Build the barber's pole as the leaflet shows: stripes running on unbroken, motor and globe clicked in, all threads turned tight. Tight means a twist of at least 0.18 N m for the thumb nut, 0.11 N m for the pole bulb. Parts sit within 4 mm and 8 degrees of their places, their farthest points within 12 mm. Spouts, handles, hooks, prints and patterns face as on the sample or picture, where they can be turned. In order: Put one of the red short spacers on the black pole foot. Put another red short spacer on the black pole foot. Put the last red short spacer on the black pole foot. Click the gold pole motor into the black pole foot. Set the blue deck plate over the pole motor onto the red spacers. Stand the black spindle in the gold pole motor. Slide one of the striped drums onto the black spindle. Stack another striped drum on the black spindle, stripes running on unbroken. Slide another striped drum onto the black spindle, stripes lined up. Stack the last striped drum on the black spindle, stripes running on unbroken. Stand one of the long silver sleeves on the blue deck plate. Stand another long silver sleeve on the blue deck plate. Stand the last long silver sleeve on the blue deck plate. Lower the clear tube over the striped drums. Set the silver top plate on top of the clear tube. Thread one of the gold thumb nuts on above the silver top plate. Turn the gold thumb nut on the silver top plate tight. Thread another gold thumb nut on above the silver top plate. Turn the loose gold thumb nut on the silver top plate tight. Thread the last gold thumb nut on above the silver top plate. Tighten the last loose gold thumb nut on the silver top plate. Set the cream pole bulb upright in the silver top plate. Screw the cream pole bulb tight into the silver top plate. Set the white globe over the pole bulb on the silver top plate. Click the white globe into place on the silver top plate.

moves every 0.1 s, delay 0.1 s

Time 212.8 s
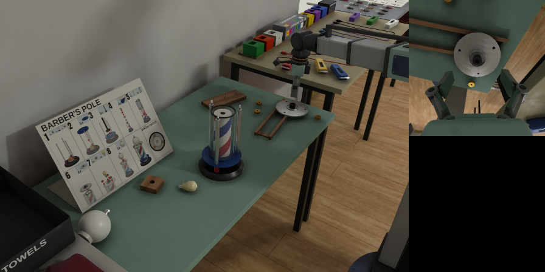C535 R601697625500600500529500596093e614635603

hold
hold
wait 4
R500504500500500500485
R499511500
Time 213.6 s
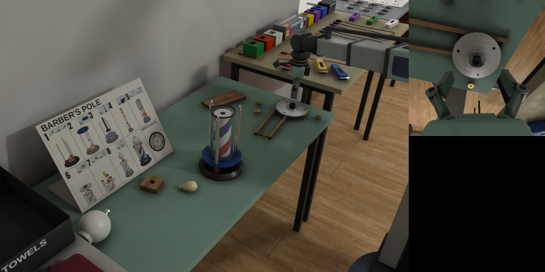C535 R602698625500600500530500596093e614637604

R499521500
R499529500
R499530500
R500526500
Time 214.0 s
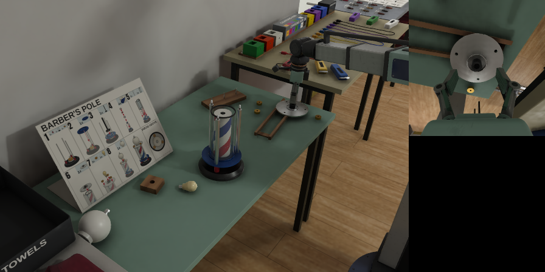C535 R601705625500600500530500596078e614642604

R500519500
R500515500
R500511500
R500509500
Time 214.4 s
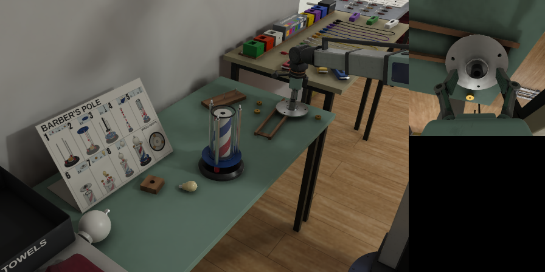C535 R601711625500600500530500596078e614648604

R500506500
hold
hold
hold
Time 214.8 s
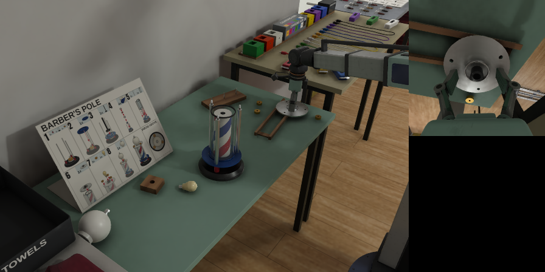C535 R601713625500600500530500596078e614650604

R500500500500500500464
hold
hold
hold
hold
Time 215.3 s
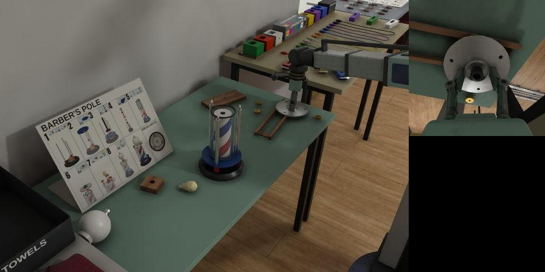C535 R601713625500600500530500596053e614650604

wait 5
R500499500
R499494499
R497487496
R491475489
R484466480500499500500
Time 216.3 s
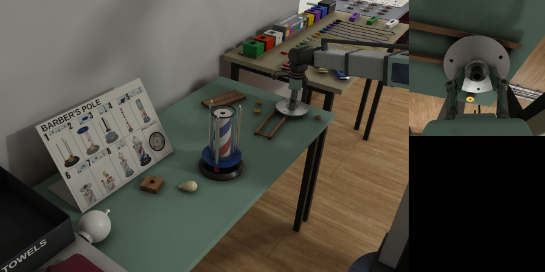C535 R601711624500600500530500596052e614649604

R475458469500497500500
R468457460500495500500
R462457454500494500500
R460460451500493500500
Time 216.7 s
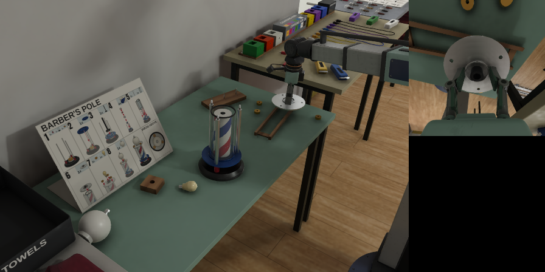C535 R592698615500600500526500596052e608639596

R460461450500493500500
R460462450500493500500
R460462450499493500500
R459462450499493500500
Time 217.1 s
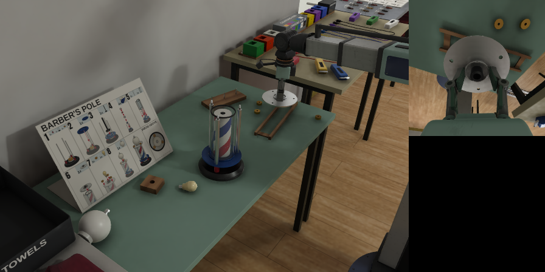C535 R579686599500600501519499598052e597628582

R460462450499493500500
R459462450500493501500
R460462450500493501500
R459462450500493500500
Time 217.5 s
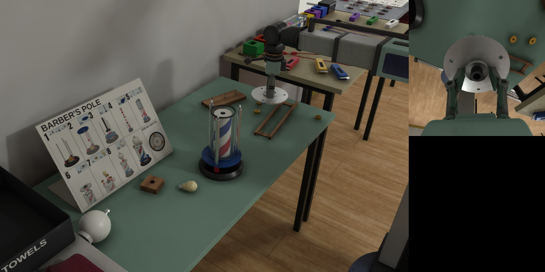C535 R565674583500600501511499599052e585617568

R460462450500493500500
R459462450500493500500
R459462450499493500500
R459462450499493500500
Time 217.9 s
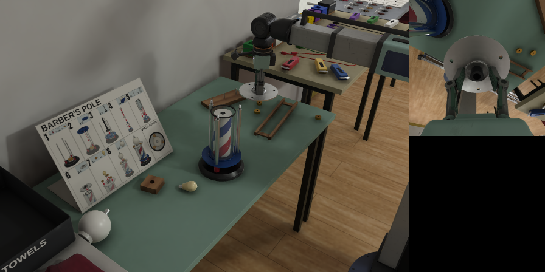C535 R552661567500600501503499600052e574607554

R459462450499493500500
R460462450500493500500
R460462450500492500500
R459465449500493500500
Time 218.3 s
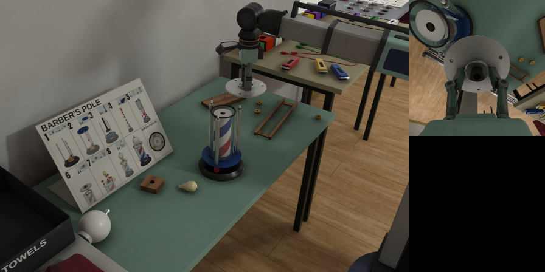C535 R538649551501600501495499600052e562596541

R458474448500493500500
R458487448500494501500
R465509457500495501500
R475527469499496500500
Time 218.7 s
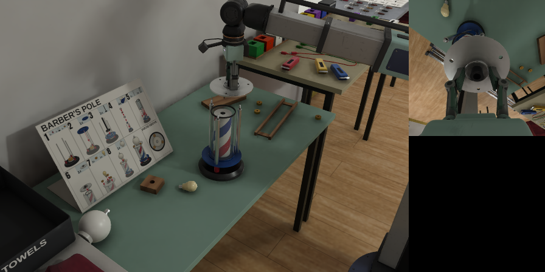C535 R524641535501600501487499599052e549588527

R487533484499498500500
R494528493
R498516498
R500508499
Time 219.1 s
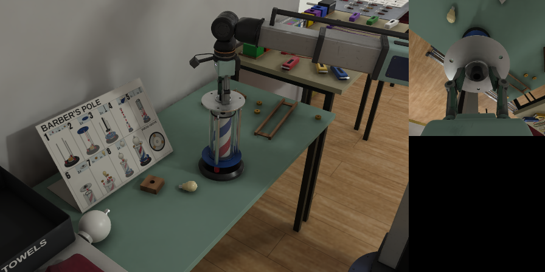C535 R519651529501600500485500599052e543595521

hold
hold
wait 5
R500501500
R501503500
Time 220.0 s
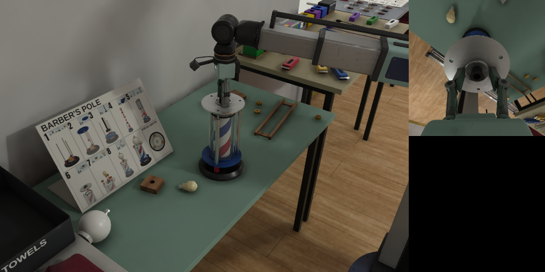C535 R519652529500600500485500599052e543597521

R501505500
R501505500
R500505500
R500505500
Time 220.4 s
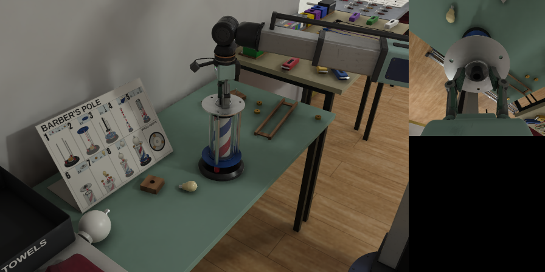C535 R520654529500600500485500599052e543599521

R500506500
R500506500
R500506500
R500505500
